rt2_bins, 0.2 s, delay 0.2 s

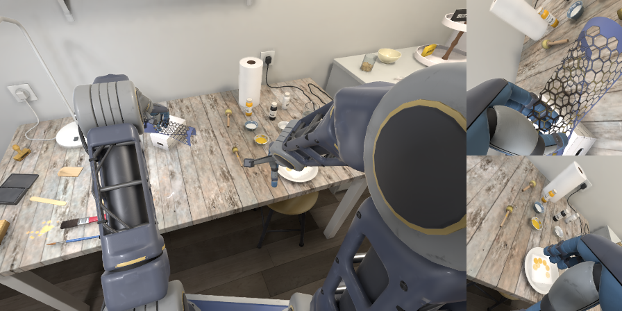R 577 -79 1004, 0 0 -100, 100 0 0, 81, tips 13 -10 103, 18 89 104, 3 90 105, -11 90 102. L 846 311 915, 3 6 -100, -88 47 0, 12, tips 12 -24 105, 18 -48 105, 3 -48 105, -11 -43 103. Camera 143 5 1500, 69 4 -72, 6 -100 0

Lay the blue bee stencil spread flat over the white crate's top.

0 128 128 128 128 128 128 0 128 128 128 128 128 128 128 128 128 128 128 128 156 136 117 130 127 151 230 128 127 128 128 129 128 128 128 128 128 129 127
